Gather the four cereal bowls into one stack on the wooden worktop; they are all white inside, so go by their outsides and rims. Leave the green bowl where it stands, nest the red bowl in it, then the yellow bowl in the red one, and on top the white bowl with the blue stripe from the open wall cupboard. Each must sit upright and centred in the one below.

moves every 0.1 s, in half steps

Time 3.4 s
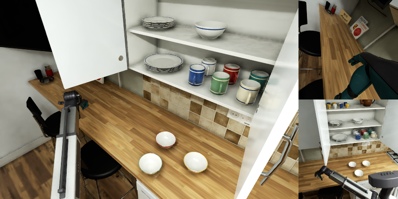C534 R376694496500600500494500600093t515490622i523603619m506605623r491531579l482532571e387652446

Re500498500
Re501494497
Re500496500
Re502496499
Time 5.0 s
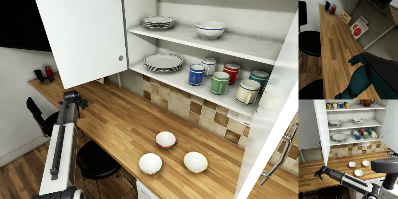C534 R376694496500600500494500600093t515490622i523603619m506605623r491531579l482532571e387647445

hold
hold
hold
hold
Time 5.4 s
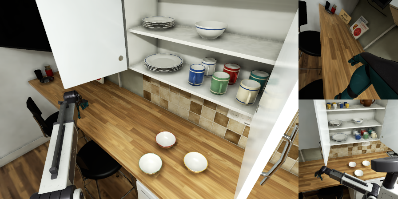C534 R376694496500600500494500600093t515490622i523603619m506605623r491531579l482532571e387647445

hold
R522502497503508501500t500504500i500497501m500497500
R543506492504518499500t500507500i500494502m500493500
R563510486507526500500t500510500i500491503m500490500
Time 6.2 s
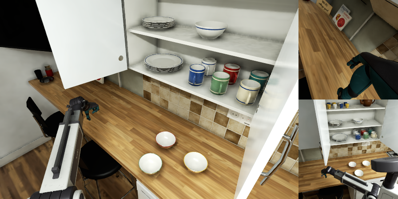C534 R398697492503600509524490597067t515507622i523589623m506588623r491531579l482532571e397652435

R586512480511534495500t500507500i500489500m500489500
R586512480510534493500t500506500i500495500m500495500
R587512479510534493500t500505500i500496500m500495500
R586512477509534492500t500505500i500496500
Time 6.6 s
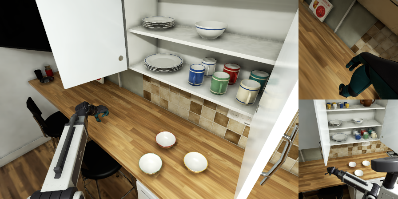C534 R417699487510598516547481586049t515516622i523580623m506579623r491531579l482532571e405657429

R586512477510536490500t500505499i500493500m500493499r500499498l501500499
R585512479510536490500t500496500i500499500m500499500r500500499l501500500
R586512477509534489500t500498500i500499500
R586514477508534487500t500499500i500499500m501500500l500500501
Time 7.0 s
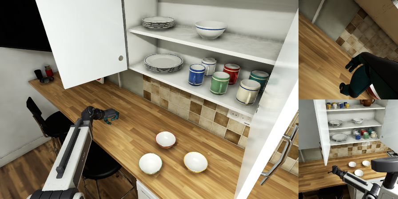C534 R437702482521596519566472569045t515516622i523576623m506575623r491531578l482532570e411662426

R588514476508534487500t501519496i499489499m500490498r500499497l501500498
R585512476508534487500t500501500i501500500m500501500r500500499l500501500
R585512476508534487500t500499500i501503500l500500501
R585514476507534486500m500506501r500500501
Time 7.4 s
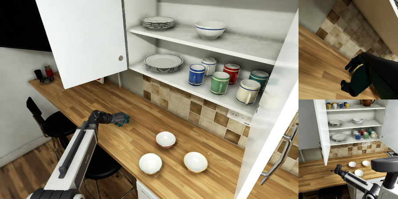C534 R456704476533592519578461549037t515522621i524574623m506574623r492531577l482532570e418668425

R584514474505534487500
R584514474507534486500
R584514474506534484500
R584514474503532483500
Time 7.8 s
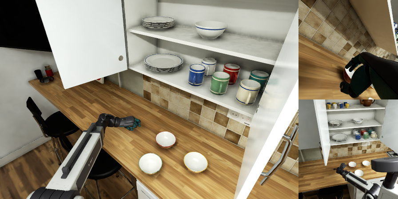C534 R475707470547587514583451526042t515520621i524576623m506576623r492531578l481532571e426674428

R583514472503532483500
R580514472503532483500
R575514475500530483500
R560512481500524486500
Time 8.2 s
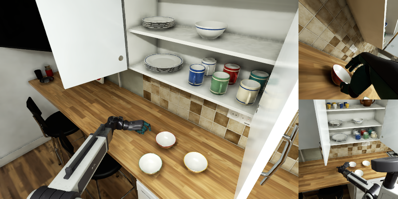C534 R493710464559581504581441506042t515520621i524576623m506576623r492531578l481532571e436681433

R541508486500516490500
R521504495501508494500
hold
hold
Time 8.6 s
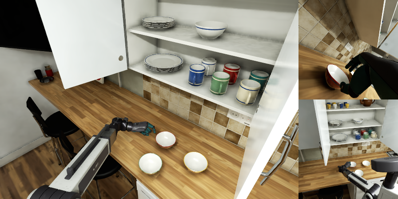C534 R499711462563578500578437499042t515520621i524576623m506576623r492531578l481532571e440684435

hold
hold
hold
hold
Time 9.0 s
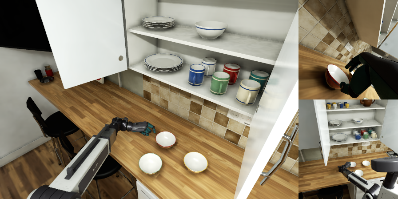C534 R498711462563578500578437499042t515520621i524576623m506576623r492531578l481532571e439684435

hold
R514520500t500503500i500497500m500496500
R530542499t500505500i500495500m500495500
R538554498m500495500
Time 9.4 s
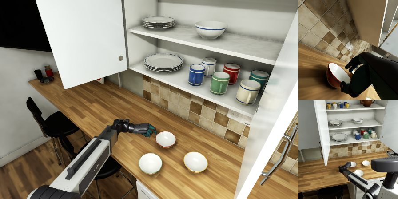C534 R502715461563578499578437499037t515522621i524574623m506573623r492531578l481532571e442688435

R537556497t500503500i500495500m500495500
R529548497t500503500i500496500m500495500
R520534501i500495500m500495500
R510516500t499503500i500495500m500495500
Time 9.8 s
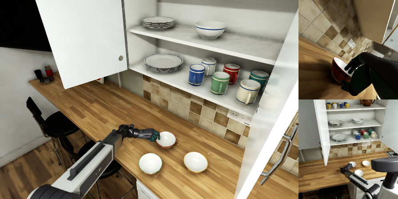C534 R508725461563578500578437499027t516526622i524568623m506567623r492531578l481532571e448697435

Rt499503500i500495500m500495500
Rt500503501i500495500m500495500
R499500503t500504500i500495499m500495500
Rt500504500i500495499m500495500
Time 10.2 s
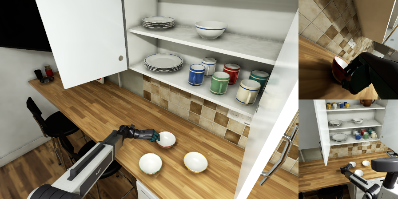C534 R509726461563578500578437499017t515529622i524562623m506561623r492531578l481532571e448697435

Rt500505500m500495500
Rt500504500i500499500m500495500
Rt500505500m500495500
Rt500505500m500495500
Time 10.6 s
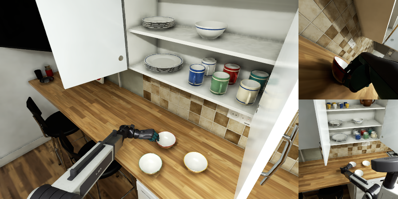C534 R509726461563578500578437499008t515534622i524559622m506555623r492531578l481532571e448697435

Rt500505500i500496499m500499500
Rt500501500i500495499
Rt500499500i500495499
Ri500496499
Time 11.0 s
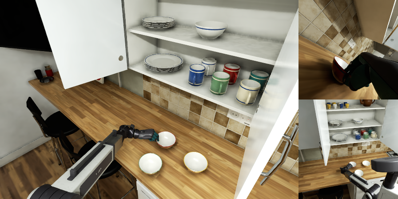C534 R508726461563578500578437499004t515536622i524555621m506555624r492531578l481532571e448697435

Rt502519492i498493498m499490495r500500498l501500498
Rt505535481i496486494m498481489r500499496l502499496
Rt508544470i495480490m498476484
Rt508542471i495480490r500499496l502500496
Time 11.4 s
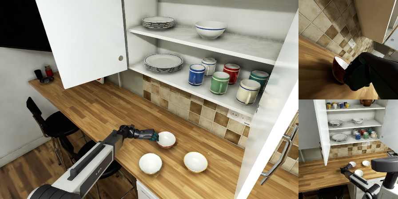C534 R509726461563578500578437499000t515539621i523552620m506553623r492530575l482531568e448697435

Rm497475484r500499496l502500496
Ri496480490r500499496
Rr500499496l501499496
Rr500499496l501499496
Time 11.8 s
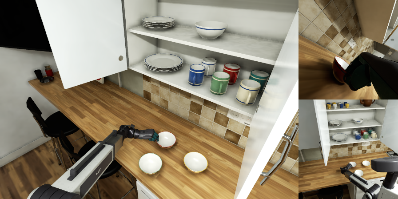C534 R509726461562578500578438499000t514540621i523552620m506553623r492529572l484531563e448697435

hold
R498490501r500499496l500500497
R498470501499502498500
R497450495499504498500r500499496
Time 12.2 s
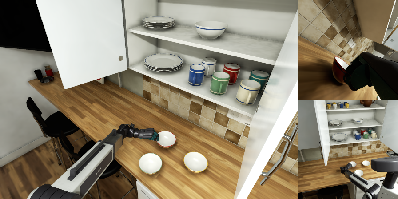C534 R508723461563578499578437499000t515540621i523552620m506553623r492528568l483530559e448695435

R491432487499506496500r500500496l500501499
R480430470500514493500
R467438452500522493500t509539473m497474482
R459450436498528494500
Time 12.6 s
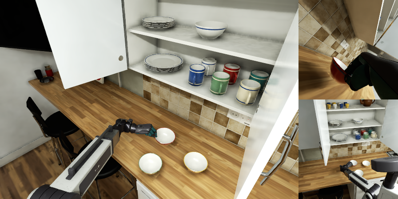C534 R504709454564576493576435491000t511542620i523552620m507554624r492528565l483531557e444684433

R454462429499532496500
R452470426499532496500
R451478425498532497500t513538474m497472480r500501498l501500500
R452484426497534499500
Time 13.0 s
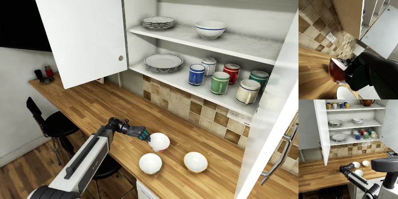C534 R494702437563575478570433475000t510542620i523551620m506554624r492528565l483531557e436679427

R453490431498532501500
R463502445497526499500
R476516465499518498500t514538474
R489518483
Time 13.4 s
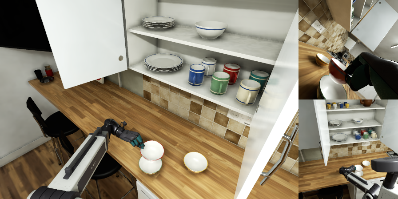C534 R485702424558575467565433462000t510542620i523551620m506554624r493529564l483531556e432679424

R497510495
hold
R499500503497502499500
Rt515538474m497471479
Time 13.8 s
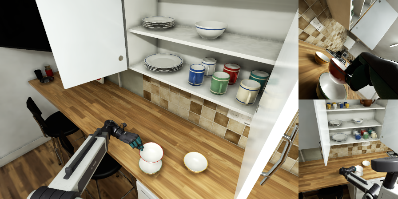C534 R485704423557574465564433462000t511542620i523552620m506554624r493529564l483531556e432681424

hold
R499510498498500497500
R495530489494500492500
R493548486493498490500
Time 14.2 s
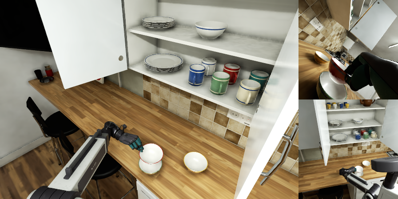C534 R484707422559572464562431463000t511541620i523552620m506554624r493529564l483531556e431684423

R492560488495498493500
R494556495498500497500t516538474m497470478
R497544499
R501526502
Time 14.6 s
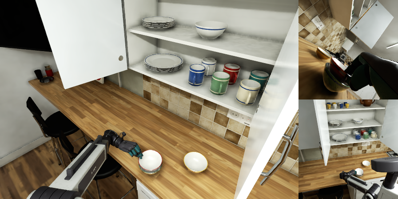C534 R483718420562569463560428465000t512541620i523552620m506554624r493529564l483531556e430696422

R501510502
hold
hold
R501502502t513530483i496484493m498476485
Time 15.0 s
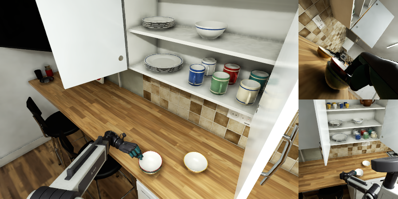C534 R483720420561570463560428465000t512541620i523552620m506554624r493529564l483531556e430697422

R501504502t505511496i499494498m499491496r500500499
Rt500499500i499500500m500501500r500500499
Ri499501500r499500500
Rt501499500i499501500m500500499r499500500
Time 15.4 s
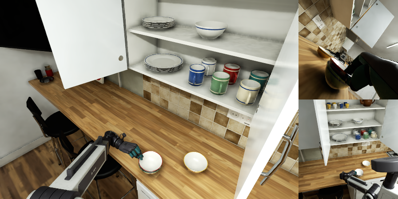C534 R483720420562569463560428465000t511541620i523554621m507557625r493529564l483531556e430697422

R501500502t501498500m500499499r500500499
Rt501496501i500501501m500501499r500500499
R499498503t502491501i500506501m500507498r500500503l500499504
R499496503t504486502i500512502m499511498r499501507l500500505
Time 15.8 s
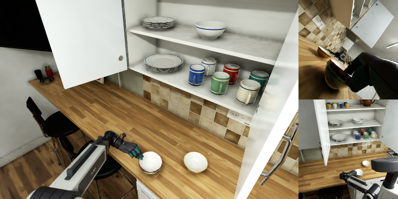C534 R483720420562569463560428465002t511539620i523555621m507558624r492529564l483531556e430697422

R499496503t505482502i500514501m500511499r499501505l499501510
R498496504t505481502i500512501m500510500r499503506
R495492506t501489501i501510500m500509501r500502505l500500503
R491488511505500507500t499496500i501507500m500507500r500501503l500501502
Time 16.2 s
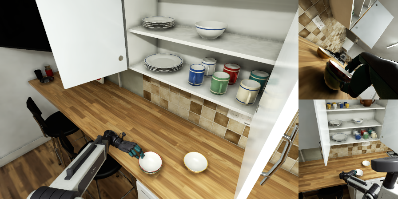C534 R482718420562569463560428465039t516518622i523572623m506572623r492531574l482531566e429696422

R490484514509500513500m500504500r500500502l500501502
R490482514510500515500t499501500r500500503l500501505
R490484514507498514500t500501500
R493492512504498509500
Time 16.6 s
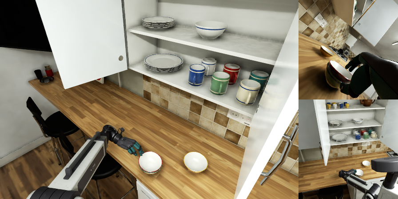C534 R480715423554578468567437461043t515518622i524576623m506576623r492531577l482532569e428688423

R499498506502500503500
hold
R500500500
hold
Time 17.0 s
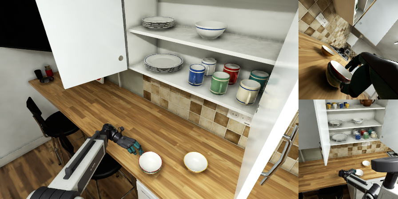C534 R479715424553579469568439460042t515519622i524576623m506576623r492531578l482532570e428686424

hold
R494510485500506500500
R489520469500510500500
R489526469500510500500
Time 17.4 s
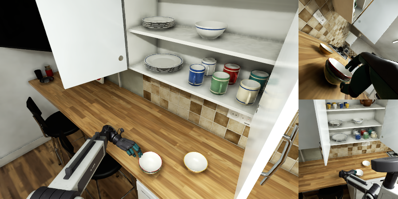C534 R478717420552579467567438458042t515519622i524576623m506576623r492531578l482532570e428688422

R490528475500508500500
R495524489
R499520498
hold
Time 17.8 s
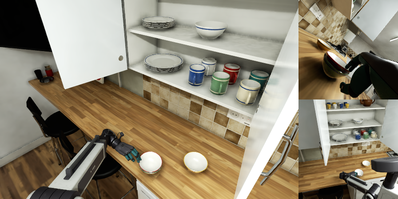C534 R477722416551579465565438455042t515519622i524576623m506576623r492531578l482532570e427693420

R501504502
hold
hold
R500474507
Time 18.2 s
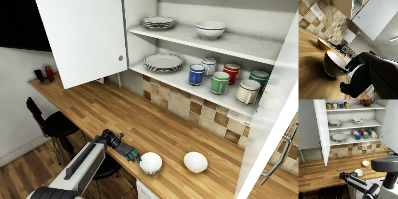C534 R477723416551579465565438455042t515519622i524576623m506576623r492531578l482532570e428693420

R505448514
R527434522
R555434530
R582452529499500498500
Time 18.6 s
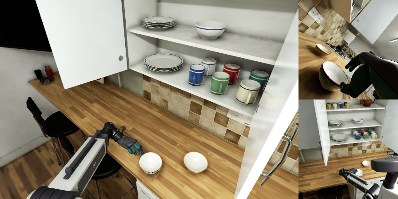C534 R482710421550579465565439455042t515519622i524576623m506576623r492531578l482532570e432682424

R601474523498500497500
R607492519
R609500518
R609506515
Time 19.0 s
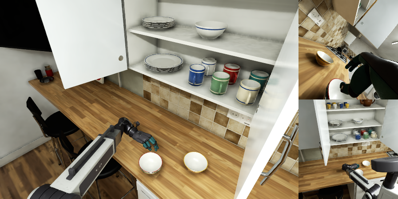C534 R505706425550579464565438455042t515519622i524576623m506576623r492531578l482532570e451680430

R610512512
R609518510
R608520509
R604522507499498498500
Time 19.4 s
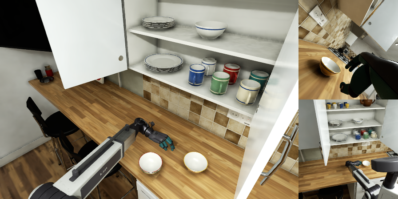C534 R529710427550579464565438455042t515519622i524576623m506576623r492531578l482532570e471683433

R598522506
R577518503
R553512503
R527506504
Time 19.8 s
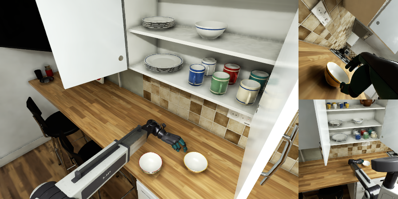C534 R546713428551578464565438456042t515519622i524576623m506576623r492531578l482532570e486687435

hold
R500500500
hold
R501502502t500502500i500497500m500498500
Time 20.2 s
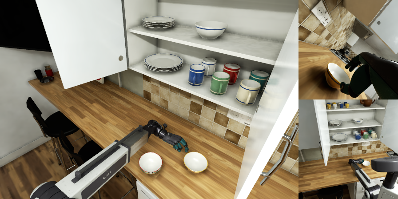C534 R547714428551578464565438456042t515519622i524576623m506576623r492531578l482532570e487687435

R506518498t500505500i500494500m500495500
R513536491m500495500
R518546488t500504500i500494500m500495500
R518546488t500504500i500494500m500495500
